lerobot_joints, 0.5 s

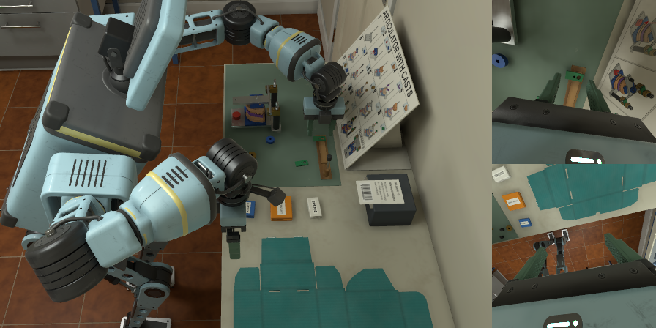R joints 25 127 28 120 131 -87 40, 375 -328 278, 0 0 -100, 0 -100 0, 110. L joints 124 21 -99 69 -85 84 -44, 625 145 44, 0 1 -100, 100 -2 0, 49. Torso joints 346. Base. Camera 397 -911 1206, 0 63 -78, 100 -2 -1
{"right_j1.pos": 25.0, "right_j2.pos": 127.3, "right_j3.pos": 28.1, "right_j4.pos": 119.6, "right_j5.pos": 131.3, "right_j6.pos": -86.6, "right_j7.pos": 39.9, "right_grip.pos": 100, "left_j1.pos": 124.1, "left_j2.pos": 21.4, "left_j3.pos": -99.3, "left_j4.pos": 68.8, "left_j5.pos": -84.7, "left_j6.pos": 83.7, "left_j7.pos": -44.0, "left_grip.pos": 45, "t1.pos": 345.8, "forward.pos": 0.0, "left.pos": 0.0, "turn_left.pos": 0.0}

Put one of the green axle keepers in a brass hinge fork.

{"right_j1.pos": 25.0, "right_j2.pos": 127.3, "right_j3.pos": 28.1, "right_j4.pos": 119.6, "right_j5.pos": 131.3, "right_j6.pos": -86.6, "right_j7.pos": 40.0, "right_grip.pos": 100, "left_j1.pos": 122.6, "left_j2.pos": 21.3, "left_j3.pos": -99.8, "left_j4.pos": 68.6, "left_j5.pos": -85.6, "left_j6.pos": 82.2, "left_j7.pos": -44.5, "left_grip.pos": 45, "t1.pos": 345.8, "forward.pos": 0.0, "left.pos": 0.1, "turn_left.pos": 0.0}
